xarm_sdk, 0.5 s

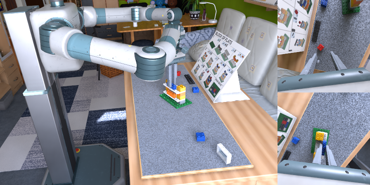R 572 -157 111, 0 0 -100, -92 -40 0, 14. L 654 173 129, 0 0 -100, -91 -40 0, 59. Base. Camera 360 -1202 630, 4 88 -47, 100 -8 -6
right.set_servo_cartesian([571.5, -156.8, 111.4, 179.9, 0.1, -66.3])
right.set_gripper_position(95)
left.set_servo_cartesian([654.4, 172.6, 128.5, -179.9, -0.2, -66.1])
left.set_gripper_position(389)
base.move(0.0, 0.0, 0.0)

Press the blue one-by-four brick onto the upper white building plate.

right.set_servo_cartesian([571.6, -157.4, 101.1, 180.0, 0.1, -66.3])
right.set_gripper_position(2)
left.set_servo_cartesian([654.6, 172.8, 128.4, -179.9, -0.1, -66.1])
base.move(-0.1, 0.1, 0.0)
